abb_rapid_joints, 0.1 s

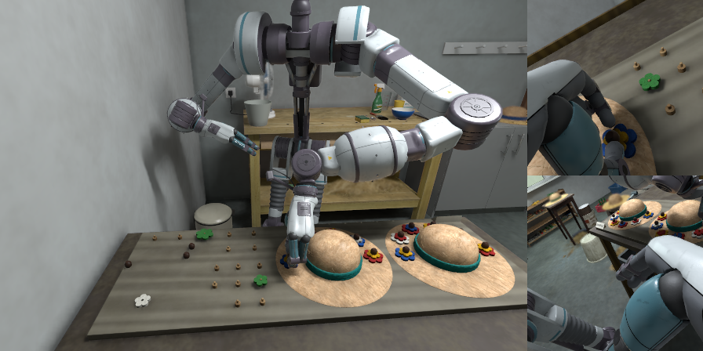R joints -9 48 3 136 103 -85 -5, 222 -175 202, -69 37 -62, 51 86 -4, 119, tips 21 -14 152, 30 130 154, 6 130 155. L joints 68 45 -91 113 17 -76 105, 621 125 35, 8 -11 -99, -93 -35 -4, 10, tips 24 -36 133, 26 -80 135, 9 -54 92. Torso joints 550. Base. Camera 1189 247 541, -86 -30 -41, -32 95 -1
T_ROB_R: MoveAbsJ [-9.3,48.3,2.9,135.6,103.2,-84.5,-4.5], vmax, fine, tool0;
T_ROB_R: g_MoveTo 119.0;
T_ROB_R: Set_thumb [21.3,-13.6,151.9];
T_ROB_R: Set_index [29.9,129.6,153.6];
T_ROB_R: Set_middle [5.8,130.3,154.5];
T_ROB_L: MoveAbsJ [67.9,45.0,-90.9,113.0,17.1,-75.7,104.9], vmax, fine, tool0;
T_ROB_L: g_MoveTo 10.3;
T_ROB_L: Set_thumb [24.0,-36.2,133.1];
T_ROB_L: Set_index [26.4,-79.7,135.0];
T_ROB_L: Set_middle [8.8,-54.1,91.9];
Set_torso [549.5];
Set_base [0.0,0.0,0.0];

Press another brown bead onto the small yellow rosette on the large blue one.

T_ROB_R: Set_thumb [21.2,-13.5,151.9];
T_ROB_L: g_MoveTo 9.1;
T_ROB_L: Set_thumb [24.6,-36.7,133.3];
T_ROB_L: Set_index [26.4,-77.5,135.0];
T_ROB_L: Set_middle [8.8,-54.6,93.1];
